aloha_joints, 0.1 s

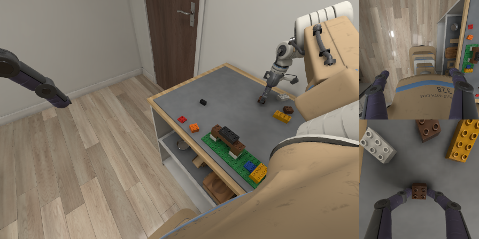R joints 113 53 134 47 45 47 44, 283 -729 32, 0 1 -100, -34 94 0, 29, tips 0 -23 146, 0 23 147. L joints 170 -6 -121 83 -60 82 -91, 279 51 399, 0 0 -100, 0 -100 0, 126, tips 0 75 146, 0 -74 147. Torso joints 441. Base. Head -38 48. Camera 87 -52 509, 53 -41 -74, -62 -79 0
[2.968, -0.109, -2.104, 1.442, -1.052, 1.424, -1.583, 1.00, 0.000, 0.075, 0.146, 0.000, -0.074, 0.147, 1.976, 0.932, 2.337, 0.822, 0.786, 0.825, 0.773, 0.23, 0.000, -0.023, 0.146, 0.000, 0.023, 0.147, 0.441, 0.000, 0.000, 0.000, -0.663, 0.836]

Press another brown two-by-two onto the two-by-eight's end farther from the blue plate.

[2.968, -0.109, -2.104, 1.442, -1.053, 1.424, -1.583, 1.00, 0.000, 0.075, 0.146, 0.000, -0.074, 0.147, 1.975, 0.934, 2.339, 0.819, 0.786, 0.827, 0.773, 0.09, 0.000, -0.001, 0.137, 0.000, -0.010, 0.131, 0.441, 0.000, 0.000, 0.000, -0.663, 0.836]
